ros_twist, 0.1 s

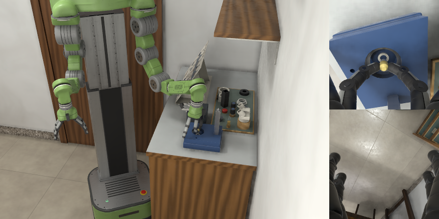R 372 -269 123, 0 0 -100, 0 100 0, 126, tips 18 -74 147, 18 74 147, -18 74 147, -18 -74 147. L 467 354 71, -2 0 -100, -71 71 1, 126, tips 18 99 131, 18 -102 130, -18 -13 146, -18 13 146. Base. Camera 1848 -235 1155, -80 25 -54, 30 95 -1

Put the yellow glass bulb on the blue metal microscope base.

right_twist: {linear: {x: 0.000, y: 0.000, z: 0.000}, angular: {x: 0.00, y: 0.00, z: 0.00}}
right_gripper: {position: 0.126}
right_thumb: {thumb_x: 0.000, thumb_y: 0.000, thumb_z: 0.000}
right_index: {index_x: 0.000, index_y: 0.000, index_z: 0.000}
right_middle: {middle_x: 0.000, middle_y: 0.000, middle_z: 0.000}
right_ring: {ring_x: 0.000, ring_y: 0.000, ring_z: 0.000}
left_twist: {linear: {x: 0.002, y: 0.008, z: -0.020}, angular: {x: -0.01, y: 0.03, z: 0.00}}
left_gripper: {position: 0.126}
left_thumb: {thumb_x: 0.000, thumb_y: 0.000, thumb_z: 0.000}
left_index: {index_x: 0.000, index_y: 0.000, index_z: 0.000}
left_middle: {middle_x: 0.000, middle_y: 0.000, middle_z: 0.000}
left_ring: {ring_x: 0.000, ring_y: 0.000, ring_z: 0.000}
cmd_vel: {linear: {x: 0.000, y: 0.000}, angular: {z: 0.00}}
